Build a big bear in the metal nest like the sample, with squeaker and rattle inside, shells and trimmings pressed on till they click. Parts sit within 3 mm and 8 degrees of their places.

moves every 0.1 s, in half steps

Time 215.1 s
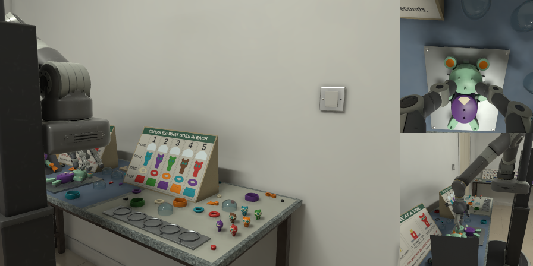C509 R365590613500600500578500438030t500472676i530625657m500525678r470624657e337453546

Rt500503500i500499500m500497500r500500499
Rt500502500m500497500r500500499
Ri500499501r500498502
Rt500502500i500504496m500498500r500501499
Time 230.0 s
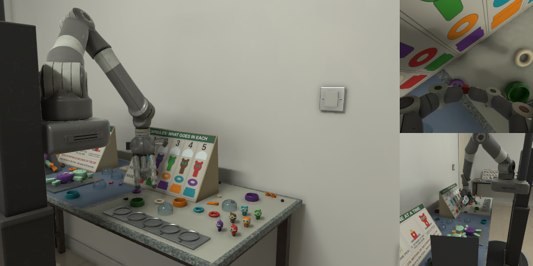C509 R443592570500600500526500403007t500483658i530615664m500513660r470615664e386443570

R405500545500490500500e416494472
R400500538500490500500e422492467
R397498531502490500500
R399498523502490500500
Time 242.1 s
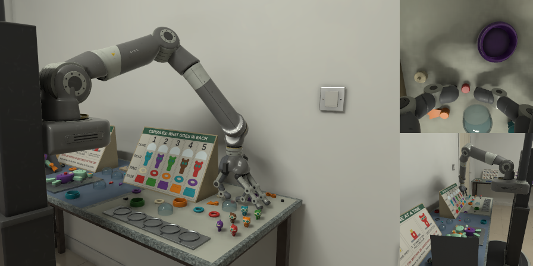C509 R534605543500600500579500439022t500476658i530623658m500522660r470625657e468462554

R500504500
hold
Rt500505500m500496500
Rt500506500m500495500
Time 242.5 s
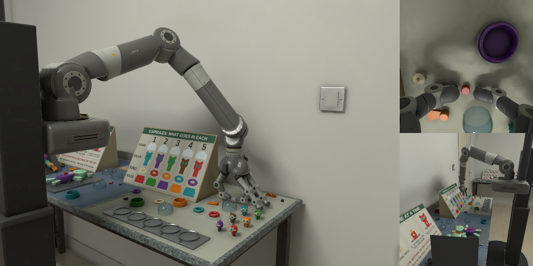C509 R534605543500600500579500438020t500477658i530623658m500521660r470625657e468463554

Rm500495500
Rt500504500m500495500
Rt500503500m500495500
Rt500503500m500495500
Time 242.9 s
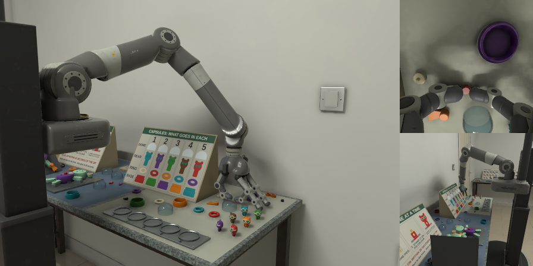C509 R534605543500600500579500438008t500483658i530623658m500514660r470625657e468463554

Rt500504499m500495500
Rt500500499i500501499m500498499r500499501
Ri500499501r500496503
R500500500i500498502r500495504
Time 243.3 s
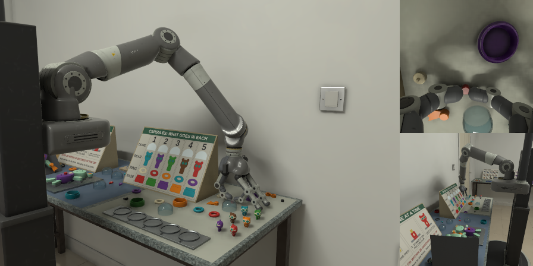C509 R534605543500600500579500438007t500482658i530622659m500513660r470622659e468463554

R500496500i500498502r500496504
R500494500t500502499m500498499r500497503
R500492500i500498501r500496504
R500486500
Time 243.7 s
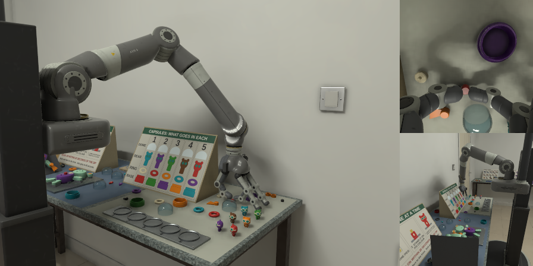C509 R534604543500600500579500439007t500482658i530618663m500513660r470618662e468462554

R500480500
R500476500r500501499
R500474500
R500480500
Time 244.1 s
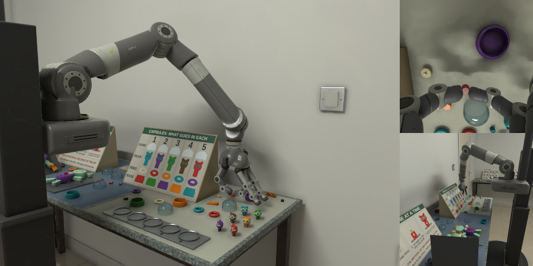C509 R534599543501600500579499438007t500482658i530614666m500513660r470616664e466458553

R500486500
hold
hold
hold
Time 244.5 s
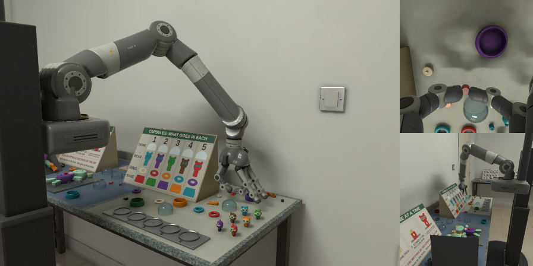C509 R534597543500600500579499438007t500482658i530614666m500513660r470616665e465457553

R500486500
R500468500
R498450498
R495434495
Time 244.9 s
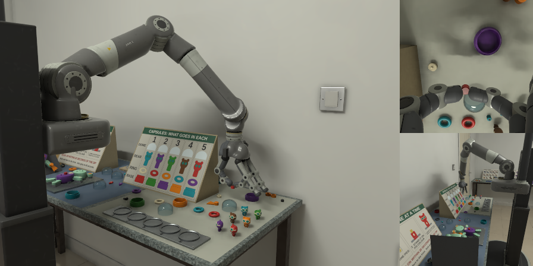C509 R533589543501600500579499438007t500482658i530614666m500513660r470616665e463453553

R488418490e465446492
R472414483e455438488
R440446482e451440488
R412486483e453450492
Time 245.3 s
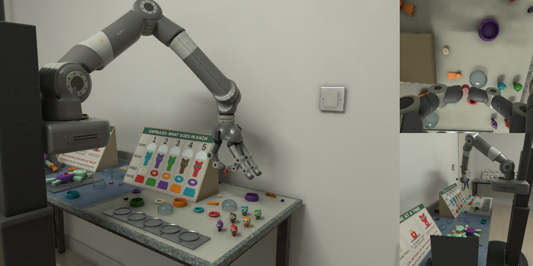C509 R524575539501600500579499438007t500482658i530614666m500513660r470616665e453439550

R398508493e452460498
R394516504e451468502
R392516512e448472505
R395514519e448474505
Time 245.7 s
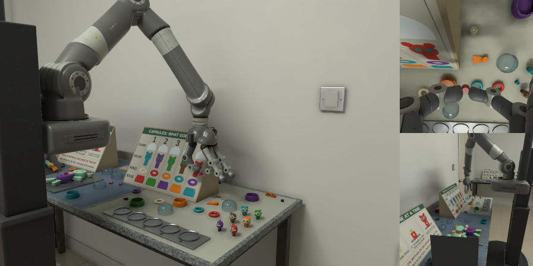C509 R500578541501600500579499439007t500482658i530614666m500513660r470616665e442431549

R397514523e449476503
R398512527e449480503
R399510534e446482507
R402510542e443488511
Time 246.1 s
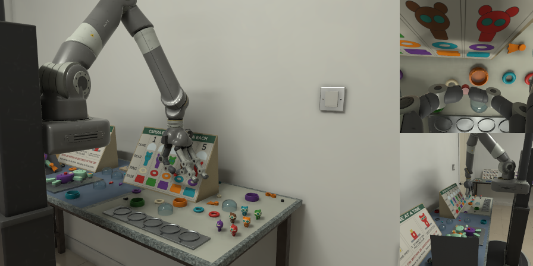C509 R477580547501600500579499438007t500482658i530614666m500513660r470616665e430426550

R408510551e441494514
R413510560e438500518
R416510565e436502520
R414508565e432504519
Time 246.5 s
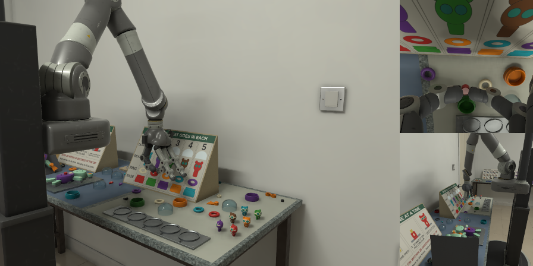C509 R457583561501600499579499438007t500482658i530614666m500513660r470616665e415425554

R411508560e431504513
R409508556e430504508
R407506549e428504504
R404504543e427502498
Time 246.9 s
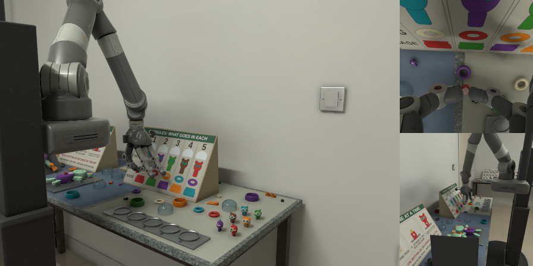C509 R436584573501600499579499438007t500482658i530614666m500513660r470616665e398426556

R401506536e428502492
R398506529e429504488
R397506523e430502484
R395506519e430502480
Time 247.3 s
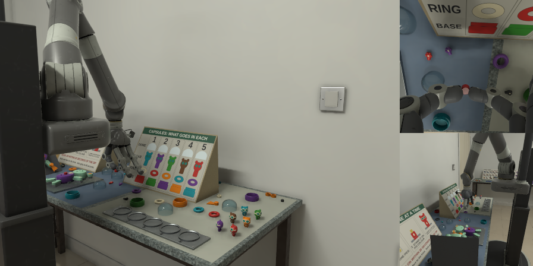C509 R413586579501600499579499438007t500482658i530614666m500513660r470616665e381427554

R394506513e431504476
R393506508e430504472
R395506511e430508470
R396506517e430514470
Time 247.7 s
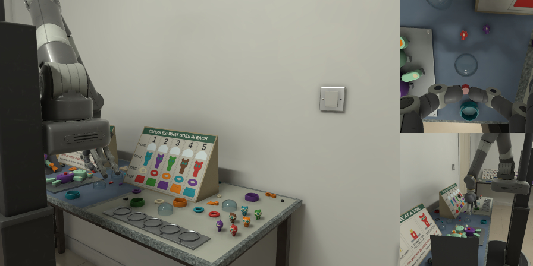C509 R392587581501600500579499438007t500482658i530614666m500513660r470616665e365429548

R396506525e430518470
R399506534e432524472
R402506538e435530475
R406506541e443532478
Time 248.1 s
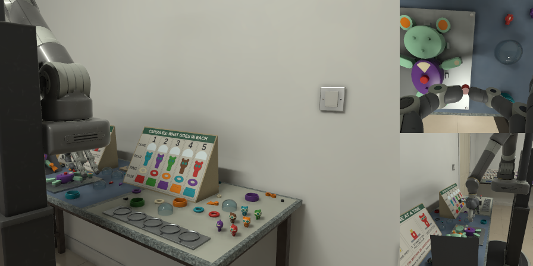C509 R367589589501600499579499438007t500482658i530614666m500513660r470616665e349435541

R417506537e454530484
R432506531e466524488
R447504524e484514497
R463504516502498502500e499504506
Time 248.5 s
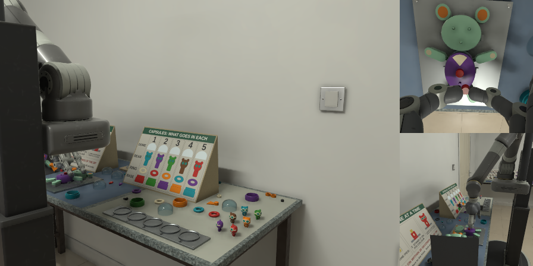C509 R352590595501600499579499439007t500482658i530614666m500513660r470616665e340441538

R480506511e504502511
R493510503
hold
hold
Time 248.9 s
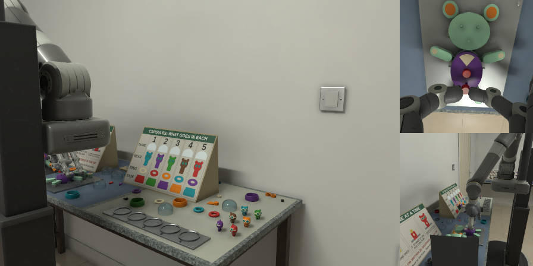C509 R351591596500600500579500439007t500482658i530614666m500513660r470616665e341441540

R502500500
hold
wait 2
R500500500
R502504500
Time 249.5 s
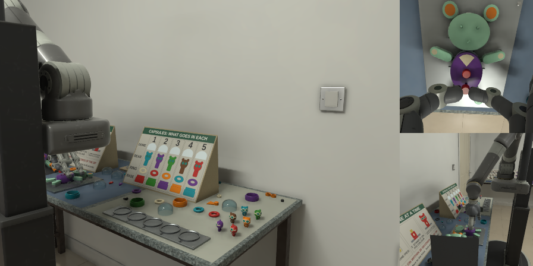C509 R351591596500600500579500439007t500482658i530614666m500513660r470616665e341441540

R504506501
R502504500
R500504500
R500506500
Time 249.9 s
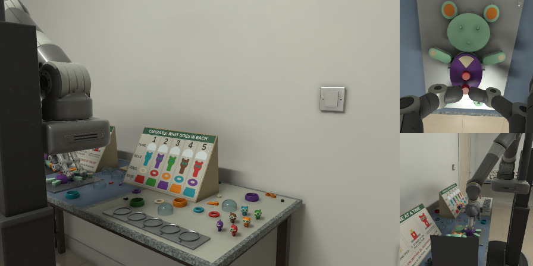C509 R351593596500600500579500439007t500482658i530614666m500513660r470616665e341442541

R500506500
R500506500
R502508500
R502506500
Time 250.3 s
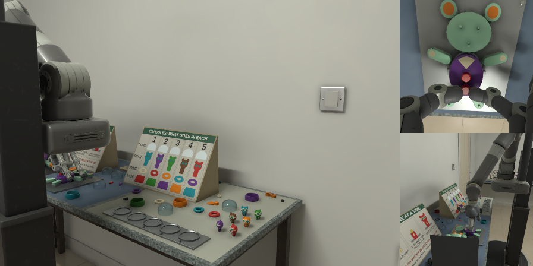C509 R351594596500600500579500439007t500483658i530614666m500513660r470616665e341443542

hold
hold
Rt500501500i500503498m500499499r500502499
R500502500t500500499i500501500m500499500r500501500
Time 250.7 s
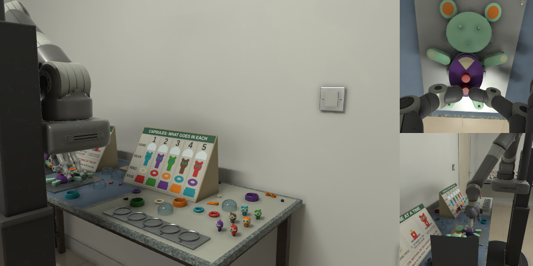C509 R351595596500600500579500439007t500483658i530614666m500513660r470617664e341443542

Rt500498500m500502500
Rt500497500m500503500
Rt500495500i500498502m500505500r500499501
Rt500495500i500503498m500506500r500503498
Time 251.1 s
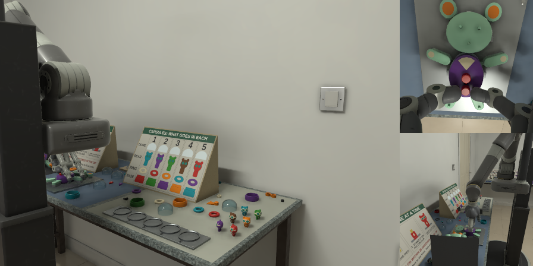C509 R351595596500600500579500439014t500479658i530614666m500517660r470616665e341444542

Rt500497500i500507494r500506495
Ri500508493r500506495
Rr500505495
Ri500509493r500504496
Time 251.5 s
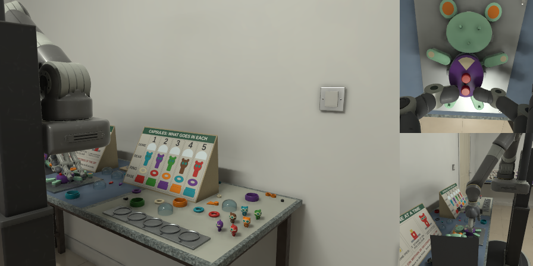C509 R351595596500600500579500439020t500477658i530617663m500521660r470620661e341444542

R500494498i500507494r500504496
R500488498r500505496
R500488498t500505500i500502498m500495500r500505495
hold
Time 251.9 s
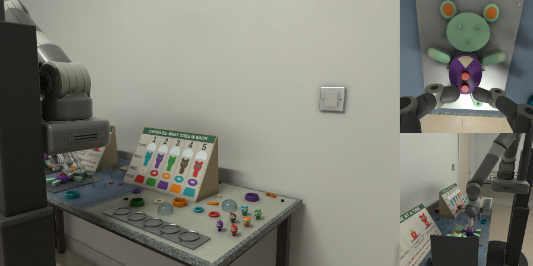C509 R351593596500600500579500439016t500479658i530624658m500518660r470623659e341442541

Rt500505500m500495500
Rt500504500m500495500
Rt500503500m500495500
Rt500503500m500495500
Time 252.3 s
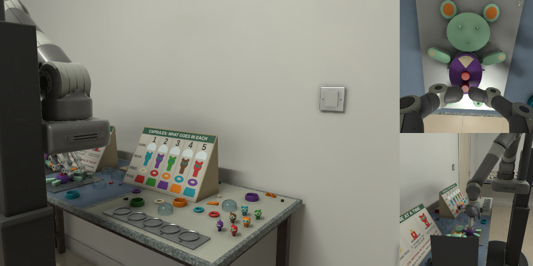C509 R351593596500600500579500439006t500483658i530624657m500512660r470624657e341442541

Rt500504500m500495500
Rt500504500m500495500
Rt500505500
Rt500505500
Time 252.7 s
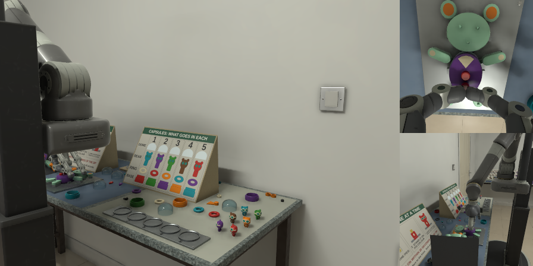C509 R351593596500600500579500439000t500487659i530624657m500508661r470624657e341442541

R500502500t500501499m500498499r500500501
R500510500t500501498i500496503m500496498r500497503
R500516500i500494505r500495504
R500520500t500501499i500494505r500494505
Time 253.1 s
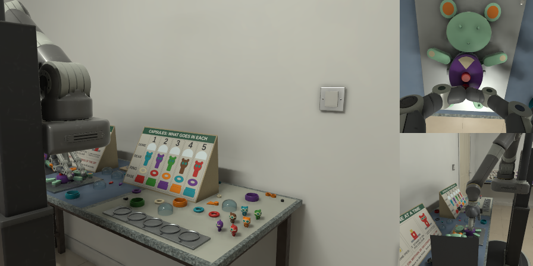C509 R351594596500600500579500439000t500488657i530620661m500507659r470621660e341443542

R500528498i500495504r500495504
R500536498r500496503
R500540498r500497502
Ri500499501
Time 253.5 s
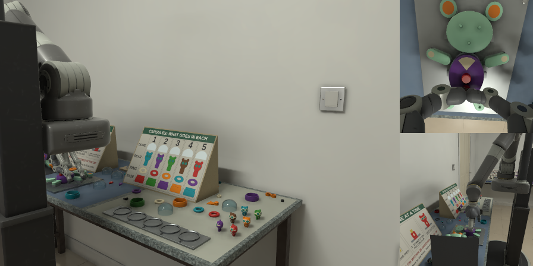C509 R351595596499600501579501439000t500488654i530616664m500508655r470616664e341444543

hold
hold
R500504498t500500503m500498504r500501500
R500472498t500496504i500504497m500503505r500504497
R500446498t500492502i500507494m500510502r500507494
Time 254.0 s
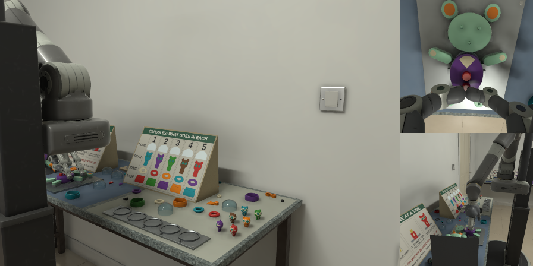C509 R351591596500600500579500439000t500486657i530618663m500510660r470618662e341442541

R509430493t500491502i500508493m500512501r500507494e523450469
R540442478500498500500t500493500e548442482
R573462466500494498500t500496500e558442492
R591480456502492498500r500501499e559452500
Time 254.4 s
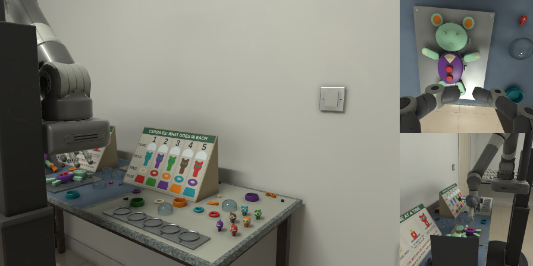C509 R362580591500600501581500442018t500478658i530624657m500520660r470624657e350430536

R595492451502492498500
R597502454500492498500
R598506458500492498500
R603506469500492498500
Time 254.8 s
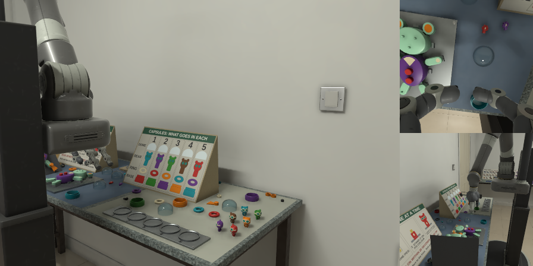C509 R384580581501600503585501447019t500478658i530624657m500520661r470624657e365422539

R605506479500492498500
R606508487500492498500
R607508494502492498500
R605506493502492498500
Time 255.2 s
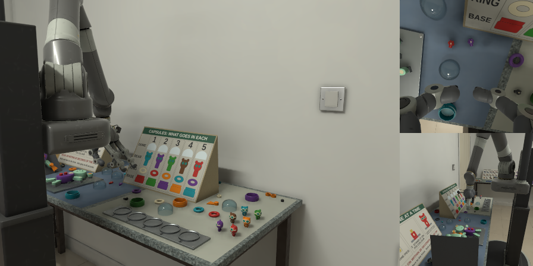C509 R408582579502600504588501453019t500478658i530625657m500520661r470624657e385420547

R604504487500492498500e576502517
R600504482500494498500e565504513
R597506476502494498500e565504509
R599506468502494498500e568504505
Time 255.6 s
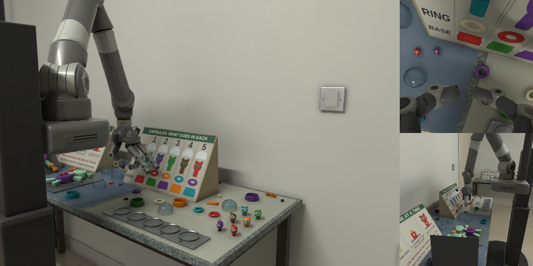C509 R430583574502600505591500458019t500478658i530625657m500520661r470624657e402421550

R600504462502494498500e569504501
R597504456502494498500e567504497
R594504449500494498500e575504490
R589504444500492498500e583502478
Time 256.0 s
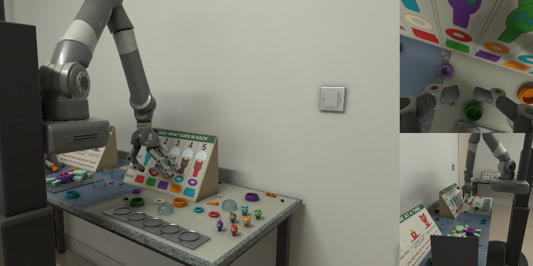C509 R450584565502600506592500461019t500478658i530625657m500520661r470624657e418421549

R583504441502492498500e584500470
R580506434502494498500
R577506426502494498500
R572506421502492498500
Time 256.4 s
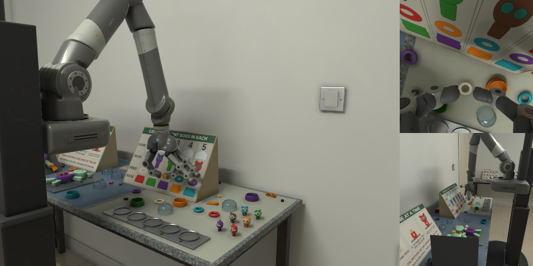C509 R470585549503600509595500467019t500478658i530625657m500520661r470624657e438422540

R569504416502492498500
R569504418502492500500
R570506423500492500500
R577508428500492498500
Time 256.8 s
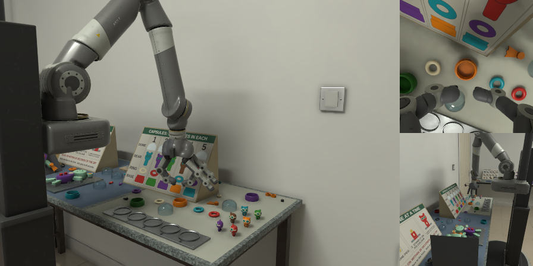C509 R486587531502599510596500474019t500478658i530625657m500520661r470624657e452423529

R586506437502492498500
R593506445502492498500
R595506451502492498500
R595506451502492498500e542534491
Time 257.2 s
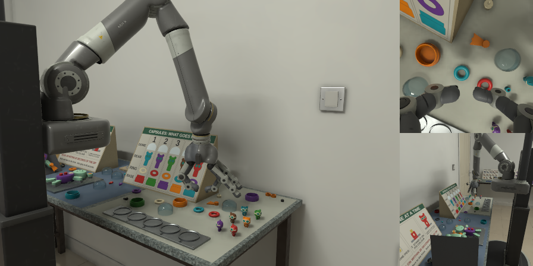C509 R506588519502599513598501480019t500478658i530625657m500520661r470624657e464429524

R595506451500492498500e542538489
R586506458500494498500e541534483
R573506464502496498500e538530482
R553508473502496498500
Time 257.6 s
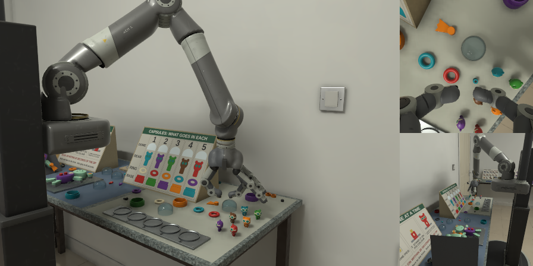C509 R525590510501599514599501485019t500478658i530625657m500520661r470624657e473437521

R536512482500496498500
R520512491
R507512497
R502508500
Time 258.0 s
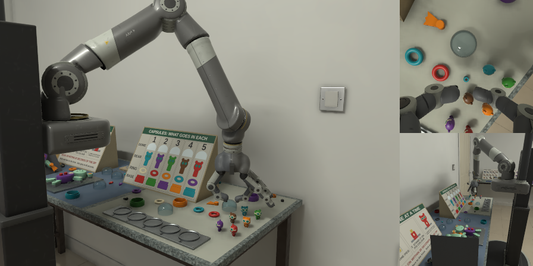C509 R528592508502599514599500487019t500478658i530625657m500520661r470624657e477441519

hold
hold
R500496500500494500500
R500492500500488500500
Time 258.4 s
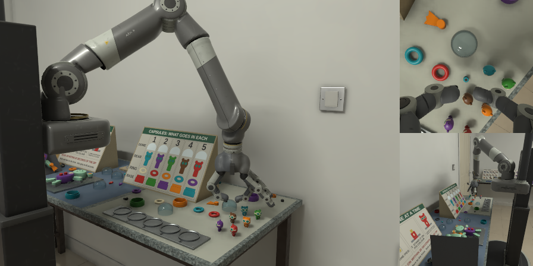C509 R528592508502599514599500490019t500478658i530625657m500520661r470624657e477441519

R500492500498478500500
R500496500498466498500
R500498500498456498500
R500498500498448498500
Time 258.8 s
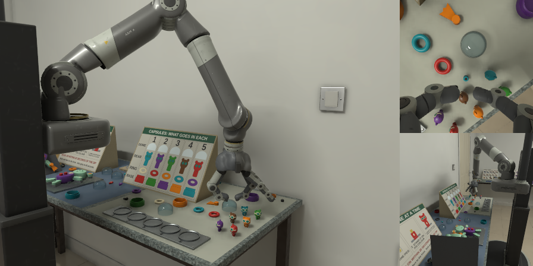C509 R528591508499599513598499519019t500478658i530625657m500520661r470624657e477440517

R500498500498446498500
R502498502498446498500
R502498500498446498500
R500498502498446498500
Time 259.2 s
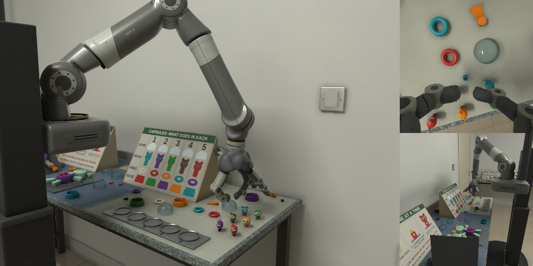C509 R528591508496599510582497558019t500478658i530625657m500520661r470624657e478440513

R498498500499446496500
R500498500499444496500
R500500500501444496500e502500490
R500500500501446496500
